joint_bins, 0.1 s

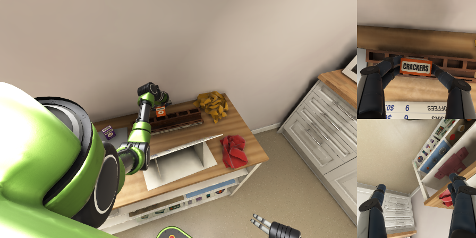R joints -3 -26 118 -32 -80 -77, 369 -240 122, 32 17 -93, -1 98 18, 126, tips 0 -75 146, 12 74 147, -12 74 147. L joints 31 26 69 33 -68 94, 645 517 175, 20 29 -94, 75 -67 -4, 52, tips 0 34 145, 12 -35 147, -12 -35 147. Torso joints 837. Base. Head 32 52. Camera 97 41 975, 52 33 -79, 53 -85 0

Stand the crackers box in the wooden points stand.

128 128 128 128 128 128 255 128 128 128 128 128 128 128 128 128 128 128 126 128 131 126 74 128 128 128 128 128 128 128 128 128 128 128 128 128 128 128
